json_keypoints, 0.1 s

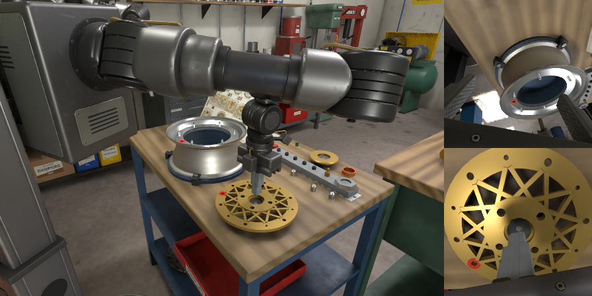R 281 -426 66, 0 1 -100, -35 -94 -1, 0. L 528 52 240, -18 -41 -90, 53 -80 26, 110. Base. Camera -295 -621 477, 80 42 -43, 46 -89 -1
{"right": {"points": [280.8, -426.7, 185.5, 284.5, -416.2, 65.6, 277.5, -434.9, 65.4]}, "left": {"points": [549.5, 101.1, 347.9, 563.1, -0.2, 257.4, 493.6, 104.3, 223.4]}, "base": [0.0, 0.0, 0.000]}

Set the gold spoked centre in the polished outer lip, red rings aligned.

{"right": {"points": [279.6, -426.8, 181.5, 283.1, -416.9, 61.5, 275.9, -436.1, 61.4]}, "left": {"points": [554.1, 121.4, 362.8, 574.8, 23.7, 269.8, 484.5, 113.9, 245.6]}, "base": [0.1, 0.0, 0.000]}
